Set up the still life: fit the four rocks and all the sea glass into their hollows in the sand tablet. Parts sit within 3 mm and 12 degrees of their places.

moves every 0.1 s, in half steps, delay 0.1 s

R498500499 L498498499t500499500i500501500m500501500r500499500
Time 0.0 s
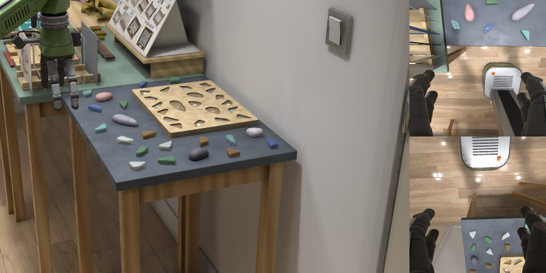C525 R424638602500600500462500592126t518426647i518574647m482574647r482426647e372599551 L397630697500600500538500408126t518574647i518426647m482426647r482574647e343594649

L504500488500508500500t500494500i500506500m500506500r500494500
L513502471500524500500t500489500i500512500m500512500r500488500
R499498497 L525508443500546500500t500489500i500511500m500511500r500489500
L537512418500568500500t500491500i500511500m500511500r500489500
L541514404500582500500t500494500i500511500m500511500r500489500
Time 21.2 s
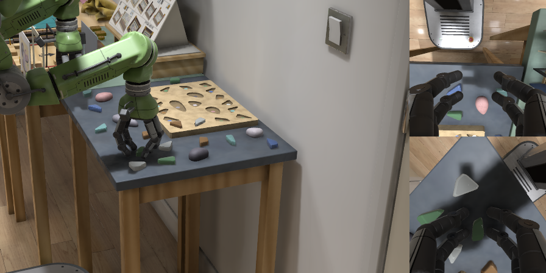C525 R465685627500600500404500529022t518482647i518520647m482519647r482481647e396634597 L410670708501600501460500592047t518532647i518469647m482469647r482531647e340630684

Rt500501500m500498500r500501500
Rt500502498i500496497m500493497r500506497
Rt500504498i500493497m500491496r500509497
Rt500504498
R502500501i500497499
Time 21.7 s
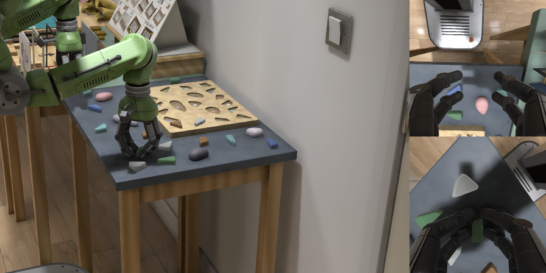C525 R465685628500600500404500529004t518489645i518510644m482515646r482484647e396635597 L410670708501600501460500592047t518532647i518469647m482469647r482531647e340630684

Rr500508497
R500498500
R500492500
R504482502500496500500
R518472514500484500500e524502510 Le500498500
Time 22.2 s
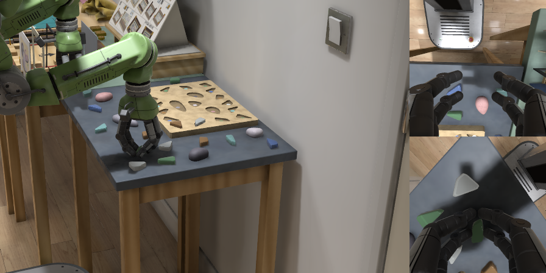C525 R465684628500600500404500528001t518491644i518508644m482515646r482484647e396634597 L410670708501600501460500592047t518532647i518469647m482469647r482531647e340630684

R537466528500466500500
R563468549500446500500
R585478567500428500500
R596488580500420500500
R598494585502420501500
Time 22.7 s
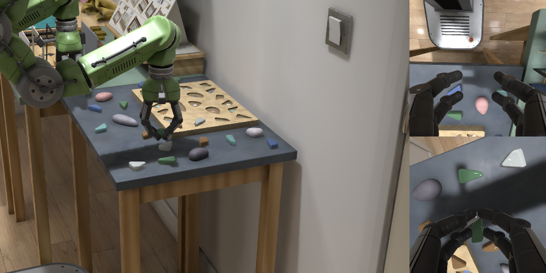C525 R481677640500600499402499481001t518491644i518508644m482515646r482484647e412633604 L410670708501600501460500592047t518532647i518469647m482469647r482531647e340630684

R597498587503420499500
R595498586502418496500
R594500588501418498500
R591502589503420499500
R583504582504424497500
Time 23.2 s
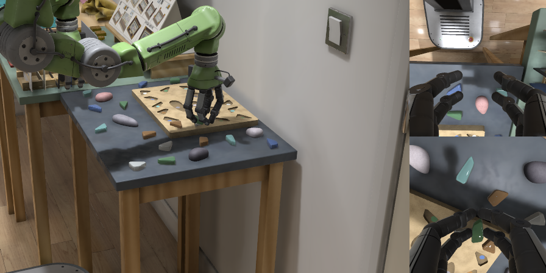C525 R507677664498600498443498418001t518491644i518508644m482515646r482484647e442627621 L410670708501600501460500592047t518532647i518469647m482469647r482531647e340630684

R571506571504430497500
R551506554504448497500
R529506531504468497500
R511508513
R504510502502496496500
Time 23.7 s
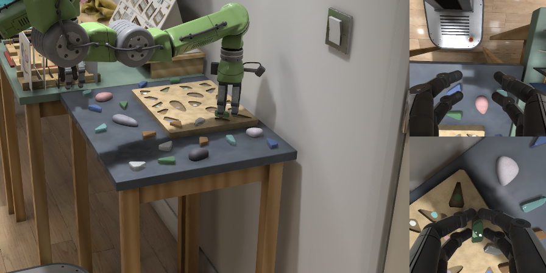C525 R522679678499600499488499401001t518491644i518508644m482515646r482484647e459619635 L410670708501600501460500592047t518532647i518469647m482469647r482531647e340630684

R498508499
hold
hold
hold
R499504497t500498501i500502501m500494498r500506498
R499508497t500491502i500510502m500502499r500499499
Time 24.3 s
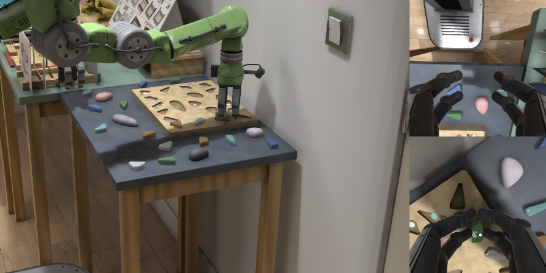C525 R522680679500600500488500401001t518491644i518508644m482515646r482484647e459620635 L410670708501600501460500592047t518532647i518469647m482469647r482531647e340630684

R499506497t500483502i500518503m500511500r500490500
Rt500483501i500519502m500514500r500487500
R500492500r500488500
R502486496500504500500r500492500
R514482482500518500500r500497500
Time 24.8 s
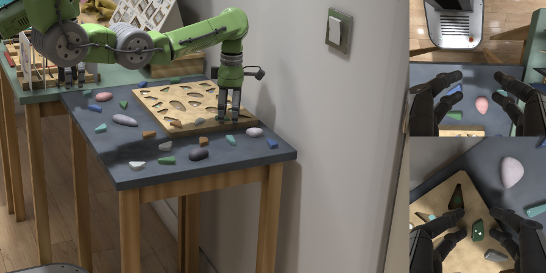C525 R523681678500600500488500401041t518471646i518528647m482528646r482471646e459620635 L410670708501600501460500592047t518532647i518469647m482469647r482531647e340630684

R528482463500536500500r500500501
R549488437500560500500r500501500
R567496415500580500500r500501500
R576498407500590500500
R574500406500590500500
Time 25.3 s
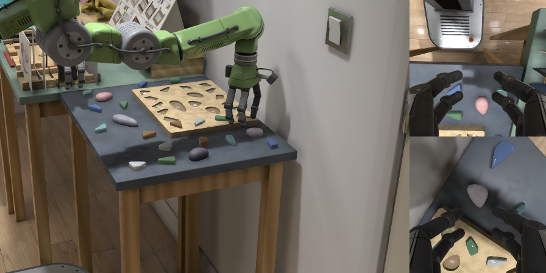C525 R535678663500600500440500420043t518471646i518530647m482530646r482470647e467619629 L410670708501600501460500592047t518532647i518469647m482469647r482531647e340630684

R565506415500584500500
R556510428498576499500
R538508450498556499500
R522506471499534497500
R509502487499516497500
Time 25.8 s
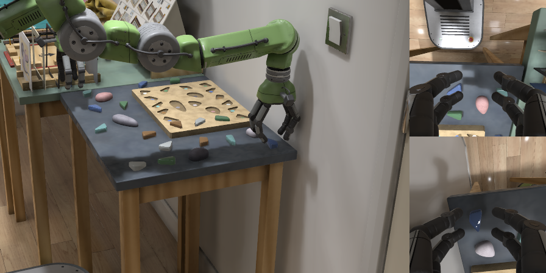C525 R550680645499600500404499473043t518471646i518530647m482530646r482470647e476617623 L411670708501600501460500592047t518532647i518469647m482469647r482531647e340630684

hold
hold
hold
hold
hold
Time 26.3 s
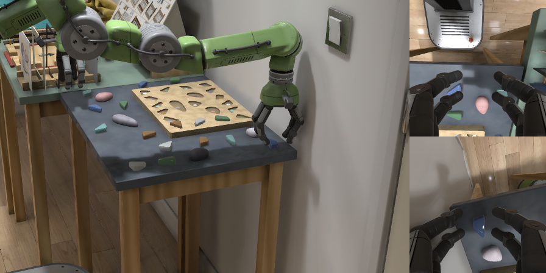C525 R551680643500600500402500480043t518471646i518530647m482530646r482470647e477617622 L410670708501600501460500592047t518532647i518469647m482469647r482531647e340630684

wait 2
R496514500500502500500t500505500i500494500m500495500r500506500
R493526501t500511500i500489500m500489500r500511500
R495524502500502500500t500512500i500488500m500488500r500512500
R497512501t500511500i500489500m500488500r500511500
Rt500503500i500495499m500495499r500505499
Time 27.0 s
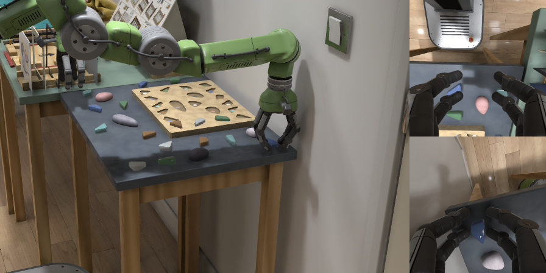C525 R551685643500600500402499481021t518482646i518519647m482519647r482481647e476619623 L410670708501600501460500592047t518532647i518469647m482469647r482531647e340630684

Rt500504498i500492497m500492497r500509497
R498500499t500503498
Rt500505498i500493498m500491497r500510497
hold
Rt500502500
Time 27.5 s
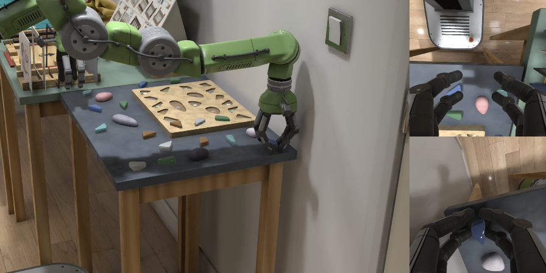C525 R550685643500600500402500481004t518489644i518509644m482517646r482483646e476619622 L410670708501600501460500592047t518532647i518469647m482469647r482531647e340630684

hold
R498496499
R498490499
R497480501500502500500
R492470507500508500500
R480464517500518500500
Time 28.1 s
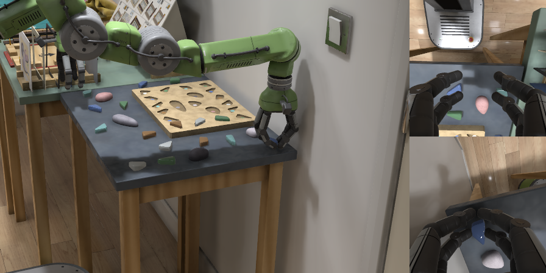C525 R550683643500600500402500482001t518490644i518507644m482517646r482483647e476619622 L410670708501600501460500592047t518532647i518469647m482469647r482531647e340630684

R454466537500544500500
R427476557500570500500
R407486569500586500500
R397496572499592502500
R391500569499594502500
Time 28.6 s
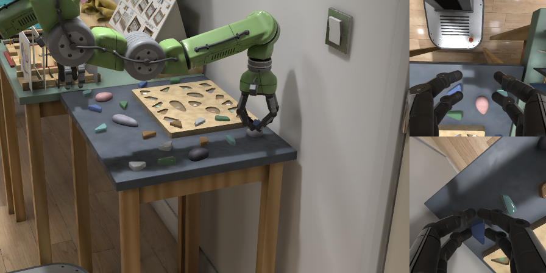C525 R536676655501600500405501530001t518490644i518507644m482517646r482483647e465624626 L410670708501600501460500592047t518532647i518469647m482469647r482531647e340630684

R389500566501596503500
R386500558502596501500
R385500551500596500500
R384502545501596503500e436520493
R386502537501596503500
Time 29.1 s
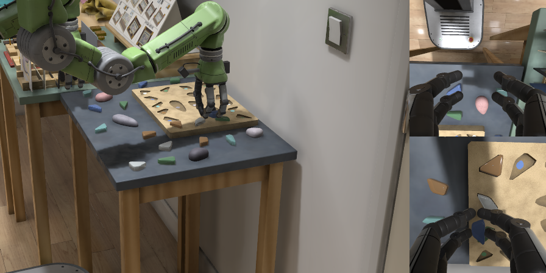C525 R506676672501600500465501594001t518490644i518507644m482517646r482483647e446635628 L410670708501600501460500592047t518532647i518469647m482469647r482531647e340630684

R393506527501590503500
R407510519501580503500e455514483
R431508511501560503500e466502482 Le502508501
R459506505499538502500e481502488
R479510500499518502500e490504493
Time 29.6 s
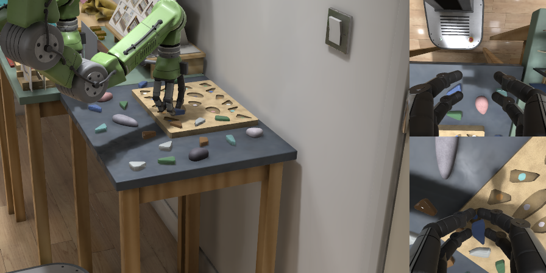C525 R480677679500600500540500592001t518490644i518507644m482517646r482483647e432638624 L410670708501600501460500592047t518532647i518469647m482469647r482531647e340630684

R494512499e496502495
Re499502497
hold
hold
R500508500i500501500r500509497
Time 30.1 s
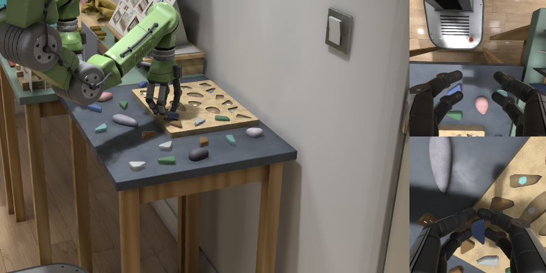C525 R478680680500600499547501588001t518490644i518507644m482517646r482483647e431639623 L410670708501600501460500592047t518532647i518469647m482469647r482531647e340631684

R501514498500502500500t500493501i500508502m500498499r500502499
R501508498t500481502i500520503m500511500r500489500
Rt500475502i500527503m500519500r500480500
R500492500t500481501i500522501m500518500r500481500
R500486496t500490500
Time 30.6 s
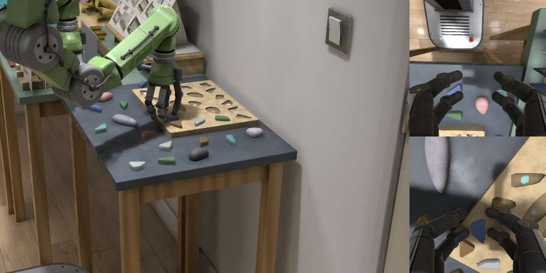C525 R478682680500600499548501588036t518472647i518524647m482526646r482474647e431640623 L410670708501600501460500592047t518532647i518469647m482469647r482531647e340631684

R496482478499504497500i500506500m500505500
R492482455497508494500
R490486425494514490500
R486492398490518488500
R483496385490520488500
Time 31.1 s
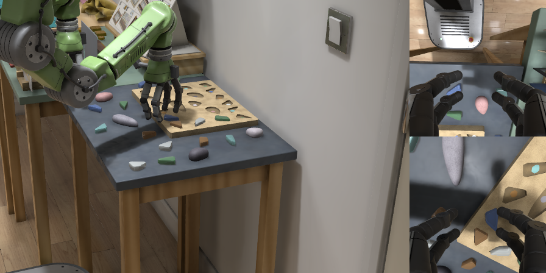C525 R477677670504600497553500585059t518463647i518537647m482537646r482462647e426639617 L410670708501600501460500592047t518532647i518469647m482469647r482531647e340631684

R484498383490520485500
R484500383489520487500
R484500383488522489500
R485502382486522488500e427476446 Le500502500
R484502383486520488500e426478456
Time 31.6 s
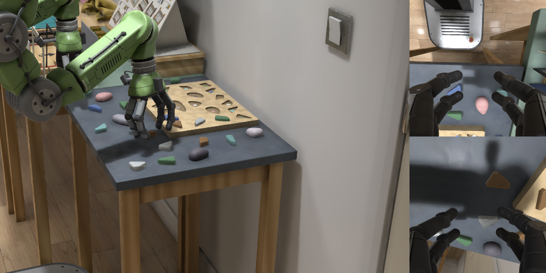C525 R472677638514598487568500573059t518463647i518537647m482537646r482462647e409640599 L410670708501600501460500592047t518532647i518469647m482469647r482531647e340631684

R485506395486520488500
R488512408487518491500
R491512435490512493500
R495510459493508496500
R499506481
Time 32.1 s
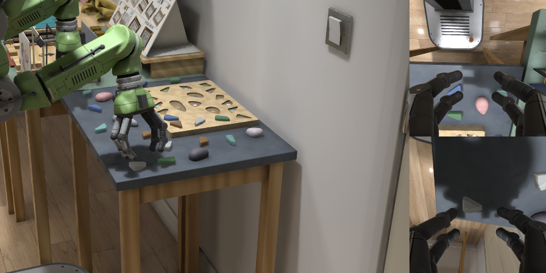C525 R469678612520595475579500561059t518463647i518537647m482537646r482462647e391637592 L410670707501600501460500592047t518532647i518469647m482469647r482531647e340631684

hold
hold
hold
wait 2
R503502499
hold
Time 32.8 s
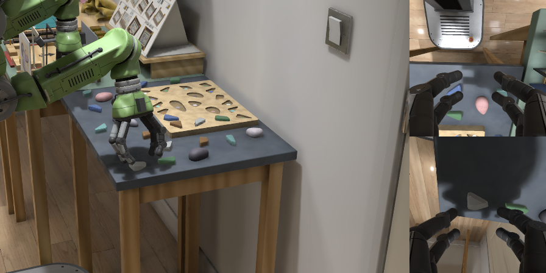C525 R469679609520594473580500560059t518463647i518537647m482537646r482462647e390637592 L410670708501600501460500592047t518532647i518469647m482469647r482531647e340631684

hold
hold
R500514500t500506500i500494500m500495500r500506500
R499528502t500511500i500489500m500489500r500511500
R499524502t500512500i500488500m500488500r500512500
R500512500t500512500i500488500m500488500r500512500
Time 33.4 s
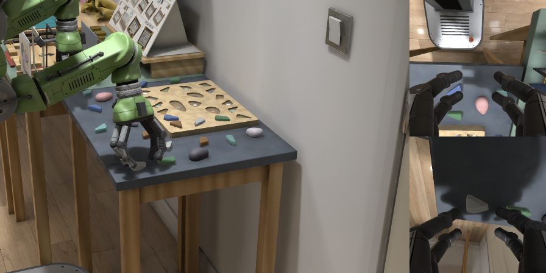C525 R469683610520594473580501560044t518471647i518530647m482531647r482469647e389638591 L410670708501600501460500592047t518532647i518469647m482469647r482531647e340631684

R500504500t500503499i500495499m500496499r500504499
Rt500505498i500491497m500492498r500508498
Rt500505498
Rt500507499i500492498m500494499r500506499
hold
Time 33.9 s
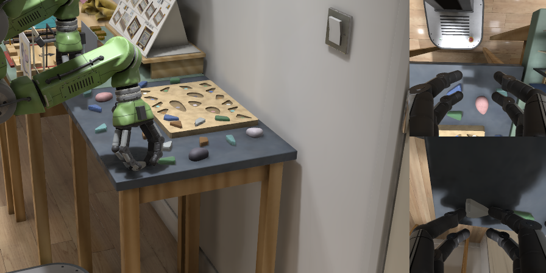C525 R469684610520594473580500560031t518476646i518524646m482520645r482480645e389638591 L410670708501600501460500592047t518532647i518469647m482469647r482531647e340631684

hold
Rt500506498i500492498
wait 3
R500492500
R503482504500498500500
R512470520500492500500
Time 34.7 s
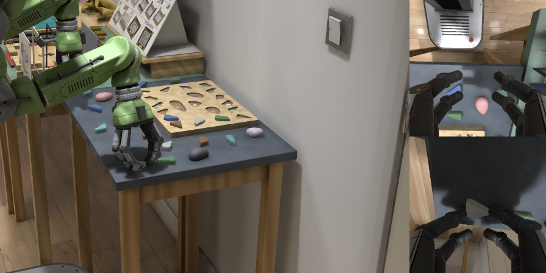C525 R469683610520594473580500560031t518477646i518524646m482517645r482483645e389638591 L410670708501600501460500592047t518532647i518469647m482469647r482531647e340631684

R522466539498488499500
R539470568500482500500
R555478592500474500500
R562486605500470500500
R561496607502470501500
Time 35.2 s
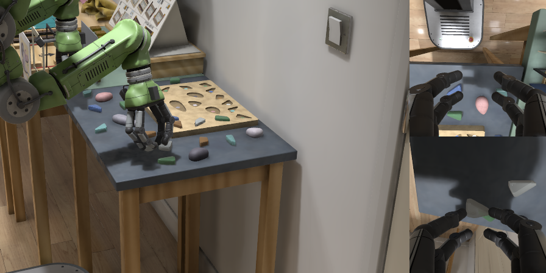C525 R477676624524594475570500571031t518477646i518524646m482517645r482483645e403639596 L410670707501600501460500592047t518532647i518469647m482469647r482531647e340631684

R562500609503470499500
R562498609503470499500
R560498609503470499500
R561500607501470498500
R563500608501470498500
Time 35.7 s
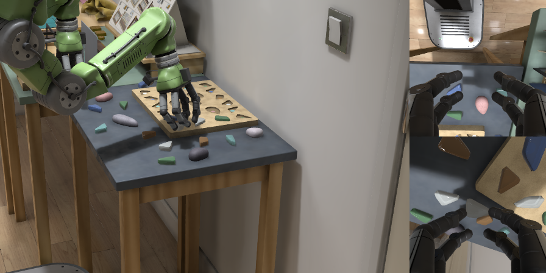C525 R495675654530594483548501588031t518477646i518524646m482517645r482484645e424640613 L410670708501600501460500592047t518532647i518469647m482469647r482531647e340631684

R562500609503470499500
R560498609503470499500
R561498607503470499500
R561500607503470499500
R560502606503470499500
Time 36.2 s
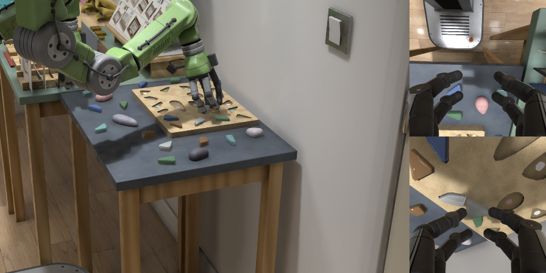C525 R512675684533594491523501597031t518477646i518524646m482517645r482484645e442636634 L410670708501600501460500592047t518532647i518469647m482469647r482531647e340631684

R554504599503472499500
R548506586503474499500
R535506559504480500500
R521506534504488500500
R509504514503494499500
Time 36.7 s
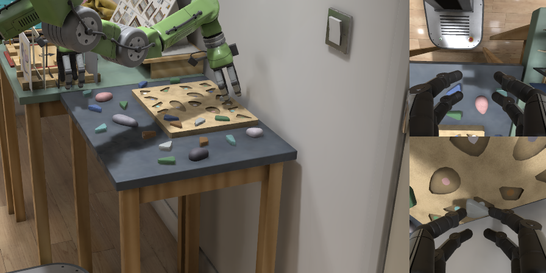C525 R526676709533594499499501600031t518477646i518524646m482517645r482484645e455624651 L410670708501600501460500592047t518532647i518469647m482469647r482531647e340631684

hold
hold
R499500497503500499500
hold
hold
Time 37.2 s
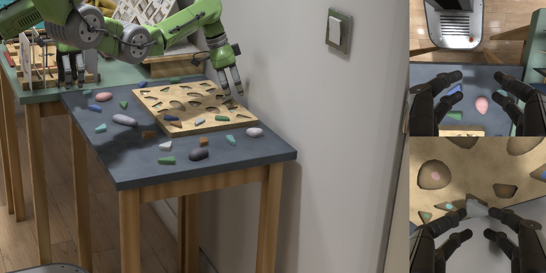C525 R527677711534594501496500600031t518477646i518524646m482517645r482484645e456624652 L410670708501600501460500592047t518532647i518469647m482469647r482531647e340631684

hold
hold
R500498496
R498496495
hold
hold
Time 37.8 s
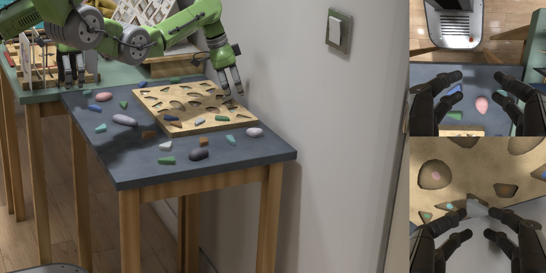C525 R527677711534594502496500600031t518477646i518524646m482517645r482484645e456624651 L410670708501600501460500592047t518532647i518469647m482469647r482531647e340631684

hold
R499510497t500503499i500496499 Lt500499500i500501500m500501500r500499500
R499520497500498500500t500499500i500499500 Lt500492498i500510498m500510498r500490498
R498516499i500501500m500501500r500499500 Lt500497500i500502500m500502500r500498500
R498506499t500499500i500502500m500502500r500498500 Lt500495499i500506499m500506499r500494499
Rt500498500i500503500m500503500r500497500 Lt500501501i500498501m500498501r500502501
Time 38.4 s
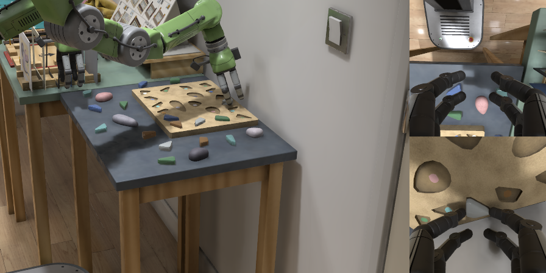C525 R527680711534594502495500600033t518475647i518525646m482517645r482483645e456625651 L410670708501600501460500592037t518527646i518474646m482474646r482526646e340631684

Rt500497500i500504500m500504500r500496500
R499490497t500496500i500505500m500504500r500496500 Li500498501m500498501
R497478494t500496500i500505500 Lr500501500
R485464481499498502500t500499500i500502500m500505501r500495501
R469458464500496504500i500499500m500506501r500494501
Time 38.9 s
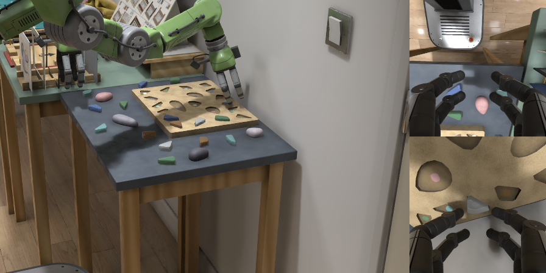C525 R527678710534594502495500600042t518471646i518530646m482522645r482479645e455625651 L410670708501600501460500592039t518528647i518472647m482472647r482528647e340631684

R447460438499492506500m500505501r500495501
R427470414498490508500m500504501r500496501
R419486405499490511500
R415496403498490512500
R416502402496490512500
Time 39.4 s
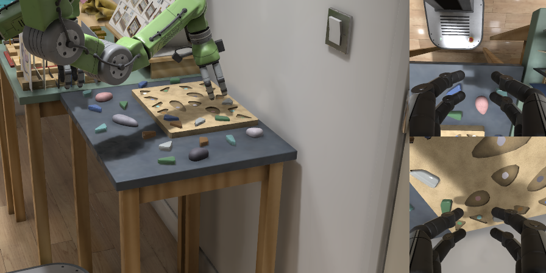C525 R511670693528596505488499599041t518471646i518529646m482528646r482472646e444633636 L410670708501600500460500592039t518528647i518472647m482472647r482528646e340631684

R416502402496490512500
R413502403496488512500
R413502403494488511500 L501500498500502500500
R414502401494490511500 L508504493501514498500
R416502402494490511500 L519508490503528495500
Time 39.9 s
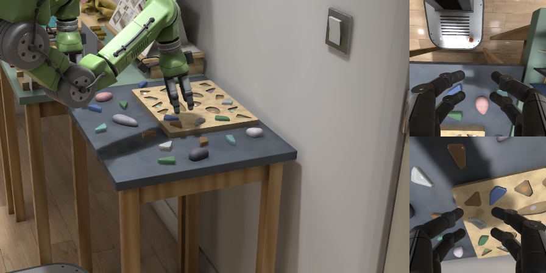C525 R487670667519598505477499597041t518471646i518529646m482528646r482472646e425638614 L410670708501600500461500592039t518528647i518472647m482472647r482528646e341632684

R415504403494490511500e414468423 L536514483502550492500
R415504403493490512500 L551520477501568489500
R415502403495488513500 L557524473499576488500
R416502406496488512500e409486445 L557526473498578487500e519522512
R422504412494490511500e414496457 L551524475497576489500
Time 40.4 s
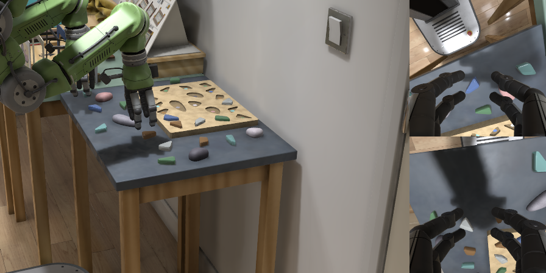C525 R464670640509600504467499594041t518471646i518529646m482528646r482472646e401632593 L421675702509600499511500599039t518528647i518472647m482472647r482528646e345639691

R432504424494492508500e424496473 L545520479497568489500e522518505
R452502445495494506500 L532514485496550491500
R470500466497496505500 L518508491497530496500
R484502483 L508504497498514499500
Re500508500
